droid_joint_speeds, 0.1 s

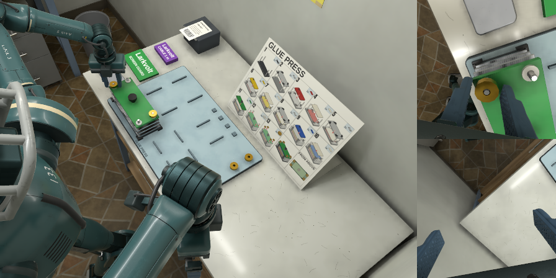R joints 147 22 -115 84 -39 98 -127, 404 -102 437, 0 0 -100, 0 100 0, 110. L joints 49 129 -81 115 -76 59 71, 159 572 105, 0 0 -100, 100 -4 0, 35. Torso joints 389. Base. Camera 394 -297 1054, 7 54 -84, 100 -8 4

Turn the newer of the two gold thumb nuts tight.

[0.00, 0.00, 0.00, 0.00, 0.00, 0.00, 0.00, 0.00, 0.00, 0.00, 0.00, 0.00, 0.00, 0.00, 0.00, 0.73, 0.000, 0.000, 0.000, 0.00]
